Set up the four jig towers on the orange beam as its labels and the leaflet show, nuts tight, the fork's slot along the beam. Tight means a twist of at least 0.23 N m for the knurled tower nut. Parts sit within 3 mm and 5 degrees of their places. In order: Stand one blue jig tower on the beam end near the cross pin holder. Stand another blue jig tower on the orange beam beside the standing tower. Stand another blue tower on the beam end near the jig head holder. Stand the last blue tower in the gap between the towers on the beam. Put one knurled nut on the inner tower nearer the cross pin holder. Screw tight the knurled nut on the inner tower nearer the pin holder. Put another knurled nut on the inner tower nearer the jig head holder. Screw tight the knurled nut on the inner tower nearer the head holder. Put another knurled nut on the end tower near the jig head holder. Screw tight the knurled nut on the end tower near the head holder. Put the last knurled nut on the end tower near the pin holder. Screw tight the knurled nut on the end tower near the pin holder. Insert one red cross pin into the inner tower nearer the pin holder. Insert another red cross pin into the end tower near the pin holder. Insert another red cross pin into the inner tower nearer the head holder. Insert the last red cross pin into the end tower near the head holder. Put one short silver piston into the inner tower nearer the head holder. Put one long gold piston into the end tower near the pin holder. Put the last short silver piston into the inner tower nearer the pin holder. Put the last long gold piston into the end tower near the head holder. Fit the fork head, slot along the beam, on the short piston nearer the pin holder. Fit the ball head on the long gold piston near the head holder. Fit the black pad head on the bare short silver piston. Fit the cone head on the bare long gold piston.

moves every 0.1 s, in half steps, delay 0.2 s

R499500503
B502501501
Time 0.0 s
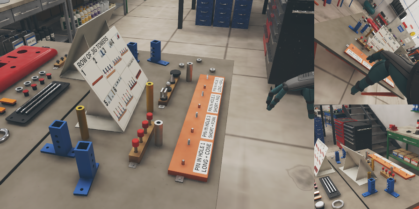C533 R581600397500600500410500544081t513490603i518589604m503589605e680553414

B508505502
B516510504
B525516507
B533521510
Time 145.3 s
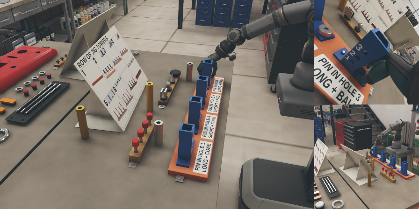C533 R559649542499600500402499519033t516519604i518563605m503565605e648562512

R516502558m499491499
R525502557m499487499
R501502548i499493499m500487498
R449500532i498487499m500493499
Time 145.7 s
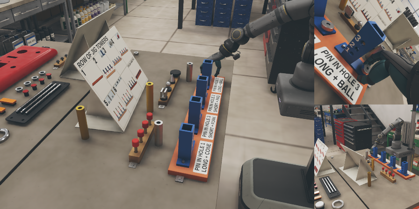C533 R560649548499600500402499518041t513516604i519571606m503568606e647560518

R425500512i499487499m500501500
R445502493i500496500m500504501
R481502483i500501501
Ri500503501
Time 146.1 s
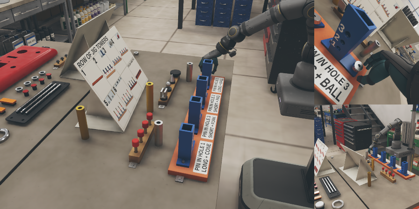C533 R554649553500600500402500519031t513516604i517560605m503559605e640565516

Rt503503500
Rt505503500i500501500
Rt506503501
Rt507503501
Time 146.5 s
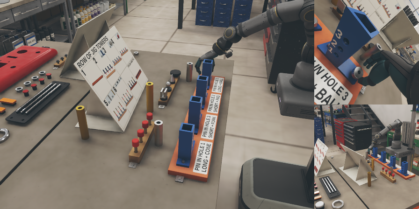C533 R554649551500600500402500519035t508515604i518562606m503562605e640565516

R499500494t508503500e498504489
R495500480t509504500
R490502464t510504500
R482500457t511505500
R482500457t513509500
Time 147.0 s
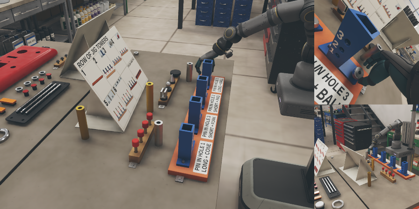C533 R554649550500600500402500519039t507511605i518562606m503562605e640566514

R519500465t510514499
R564500474t502509499
R569500492t495500500
R543500514t494497500
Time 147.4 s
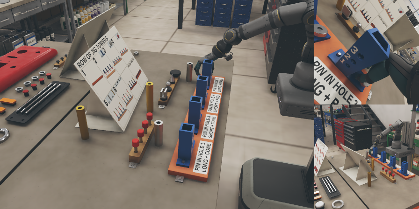C533 R555649543500600500402500519030t520520604i518562606m503562605e644564512

R518502538t495496500
R513502553m499492499
R519502559t498499500m498489498e496492528
R518502554m498486497e493496520
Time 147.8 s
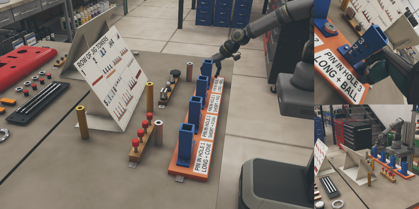C533 R560649546499600500402499518040t514517604i518565606m505572606e647561516

R478500541i498490499m500489497
R433500524i499487499m500498500
R431502501i499490499m500503501
R460504484i500499500
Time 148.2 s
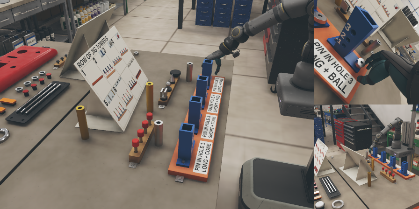C533 R558649553500600500402500519032t512516604i518563605m503558604e643562517

R490502467i500502500
R495500456t503502500
R486500453t506502500
R483500456t511505500
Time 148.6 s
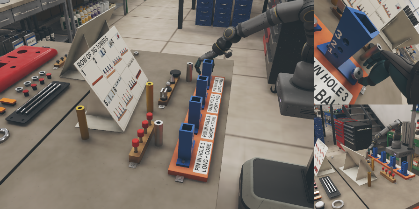C533 R553649550500600501402500519037t504512604i517562605m503562605e640565515

R520500463t513510500e529494483
R563500472t509514500
R568500493t502505500
R543500514t498500500
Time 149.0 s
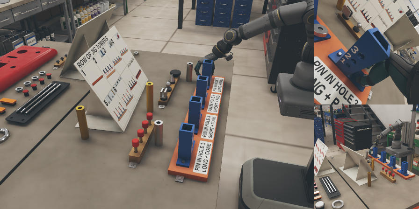C533 R555649543500600500402500519033t516517604i517562605m503562605e644565512

R518502538t496498500
R514502555t497498500m500492499
R519502559m499489499
R518502554m499487498
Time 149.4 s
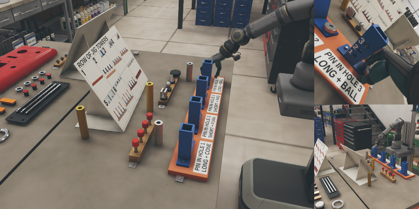C533 R560649546499600500402499518039t513517604i518565605m504572606e647561516

R478500541i498490500m500488498
R433500524i499487499m500498499e432542480
R431502501i499490499m500503500
R462504483i500499500m500504501
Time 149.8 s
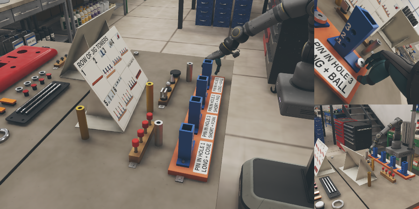C533 R558649553500600500402500519032t513516604i518563605m503558604e643562518

R491502466m500503501
R494500455i501503501
R484500454t506502500
R483500456t510505501i500501500
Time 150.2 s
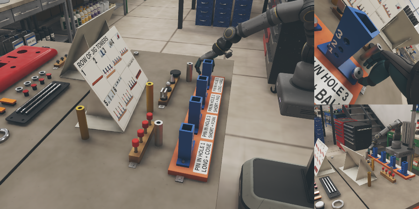C533 R553649550500600500402500519038t505512604i518561605m503562605e640565514

R519500465t512511501
R562500475t507513500
R569500494t501505500
R543500514t498500500e528478516
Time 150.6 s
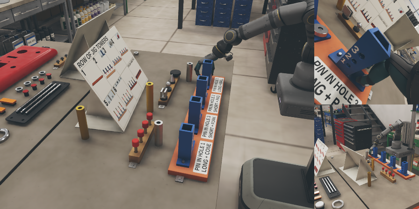C533 R555650543500600500402500519033t516517605i518562605m503563605e644564512

R517502536t497498500
R513502553m499492499
R520502558m499489499
R518502554t499499500m499487498
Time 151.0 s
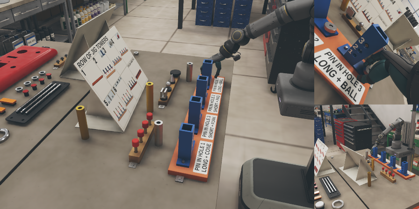C533 R560649546499600500402499518039t514517605i518565606m504572606e647561516

R477500539i498490500m500489498
R430500523i499487499m500498499
R429502502i499490499m500502501
R462504487i500498500m500504501
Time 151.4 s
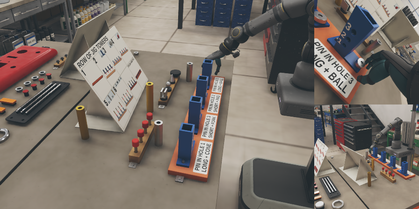C533 R558649553500600500402500519032t513516605i518563606m503559604e643562518

R495502484i500502501
Ri500503500
Rt505503500i500502500
Rt506503500
